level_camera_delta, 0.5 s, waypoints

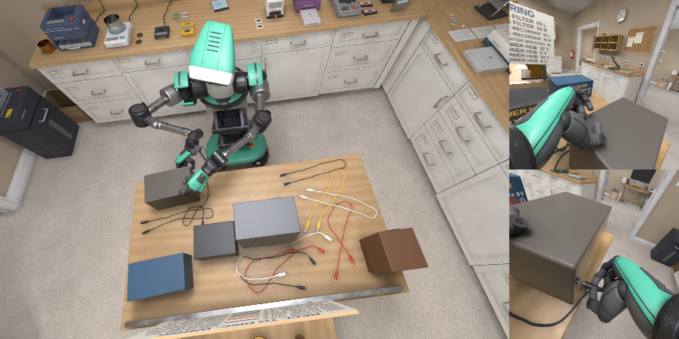R -411 1080 504, 10 92 -39, -97 0 -23, 0, tips 17 34 107, 19 55 109, 6 45 63, -10 42 56, -22 41 51. L -384 960 369, -80 60 -8, 16 33 93, 15, tips 20 -26 105, 17 -69 108, 6 -43 74, -10 -40 66, -21 -40 59. Base. Camera 1110, -5 90 43, 100 5 0

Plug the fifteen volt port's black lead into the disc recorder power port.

R504502490506507501499t504526483i506476479m500500500r500499501l501499501 L498514500499500500509t497510500i500500500m500500500r500500499l500500499 B501501500
